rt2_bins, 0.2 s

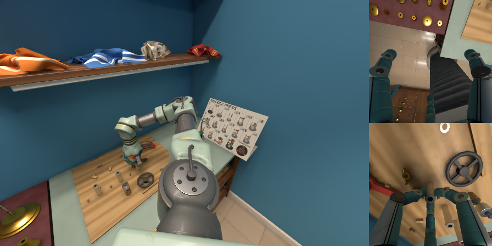R 346 -544 72, 0 0 -100, 18 98 0, 18, tips 0 -17 146, 15 9 146, -14 8 146. L 451 -29 325, 0 0 -100, 0 -100 0, 142, tips 0 82 147, 71 -41 147, -71 -41 147. Base. Head -84 32. Camera 35 -92 635, 9 -84 -53, -99 -10 0

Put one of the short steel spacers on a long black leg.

0 128 128 129 128 128 128 253 128 132 127 122 125 125 134 125 125 128 128 128 128 128 128 0 128 128 128 128 128 128 128 128 128 128 128 128 128 128
